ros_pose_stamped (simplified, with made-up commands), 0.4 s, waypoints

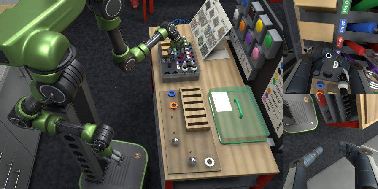R 170 -224 957, 35 -2 -94, 94 -4 35, 40, tips 0 -29 145, 12 28 146, -12 28 146. L 350 555 932, -10 -6 -99, 96 25 -11, 2, tips 0 9 145, 12 -10 146, -12 -10 147. Base. Camera 468 -673 2077, -18 60 -78, 98 21 -6
right_pose: {position: {x: 0.1700, y: -0.2245, z: 0.9574}, orientation: {x: 0.712, y: 0.679, z: 0.122, w: 0.128}}
right_gripper: {position: 0.0397}
right_thumb: {thumb_x: 0.0000, thumb_y: -0.0291, thumb_z: 0.1453}
right_index: {index_x: 0.0115, index_y: 0.0277, index_z: 0.1463}
right_middle: {middle_x: -0.0115, middle_y: 0.0277, middle_z: 0.1463}
left_pose: {position: {x: 0.3504, y: 0.5552, z: 0.9320}, orientation: {x: -0.609, y: -0.791, z: 0.055, w: 0.022}}
left_gripper: {position: 0.0023}
left_thumb: {thumb_x: 0.0000, thumb_y: 0.0092, thumb_z: 0.1449}
left_index: {index_x: 0.0115, index_y: -0.0102, index_z: 0.1461}
left_middle: {middle_x: -0.0115, middle_y: -0.0100, middle_z: 0.1468}
base: {forward: 0.0000, left: 0.0000, turn_left: 0.000}

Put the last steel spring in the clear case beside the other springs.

right_pose: {position: {x: 0.1700, y: -0.2244, z: 0.9574}, orientation: {x: 0.712, y: 0.679, z: 0.122, w: 0.128}}
right_gripper: {position: 0.0398}
right_thumb: {thumb_x: 0.0000, thumb_y: -0.0289, thumb_z: 0.1449}
right_index: {index_x: 0.0115, index_y: 0.0280, index_z: 0.1464}
right_middle: {middle_x: -0.0115, middle_y: 0.0280, middle_z: 0.1464}
left_pose: {position: {x: 0.3506, y: 0.5554, z: 0.9226}, orientation: {x: -0.609, y: -0.791, z: 0.054, w: 0.022}}
left_gripper: {position: 0.0000}
left_thumb: {thumb_x: 0.0000, thumb_y: 0.0012, thumb_z: 0.1416}
left_index: {index_x: 0.0115, index_y: -0.0035, index_z: 0.1434}
left_middle: {middle_x: -0.0115, middle_y: -0.0020, middle_z: 0.1438}
base: {forward: 0.0001, left: 0.0000, turn_left: 0.000}
